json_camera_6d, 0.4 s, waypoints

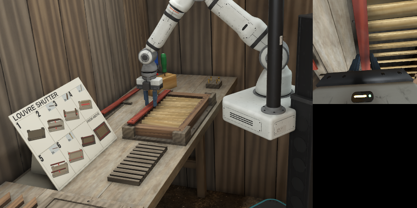R -25 -3 1937, 6 94 34, 92 8 -37, 29. Base. Camera 769, -7 -93 -36
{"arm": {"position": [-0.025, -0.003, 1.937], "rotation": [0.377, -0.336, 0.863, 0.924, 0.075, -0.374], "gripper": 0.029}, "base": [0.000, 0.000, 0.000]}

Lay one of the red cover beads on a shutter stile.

{"arm": {"position": [-0.023, -0.003, 1.943], "rotation": [0.376, -0.335, 0.864, 0.925, 0.078, -0.372], "gripper": 0.019}, "base": [0.000, 0.000, -0.001]}
